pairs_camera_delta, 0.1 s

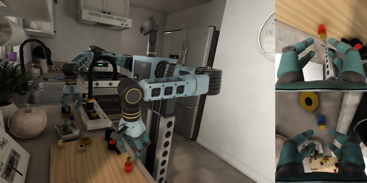R -374 95 856, 1 100 6, 87 -3 49, 33, tips 19 -25 131, 19 25 131, -19 24 131, -19 -24 131. L -16 201 527, 3 91 41, -82 -21 53, 33, tips 19 24 131, 19 -25 131, -19 -24 131, -19 24 131. Base. Camera 412, 9 -97 -24

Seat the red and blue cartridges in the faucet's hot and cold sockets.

R: position x=+1 y=+3 z=+2 rotation rx=+0.1 ry=-0.2 rz=-0.1 grip=-5 thumb thumb_x=+0 thumb_y=+3 thumb_z=+0 index index_x=+0 index_y=-3 index_z=+0 middle middle_x=+0 middle_y=-3 middle_z=+0 ring ring_x=+0 ring_y=+3 ring_z=+0 | L: position x=-1 y=+4 z=+1 rotation rx=+0.2 ry=-1.2 rz=-0.3 grip=-4 thumb thumb_x=+0 thumb_y=-3 thumb_z=+0 index index_x=+0 index_y=+3 index_z=+0 middle middle_x=+0 middle_y=+3 middle_z=+0 ring ring_x=+0 ring_y=-3 ring_z=+0
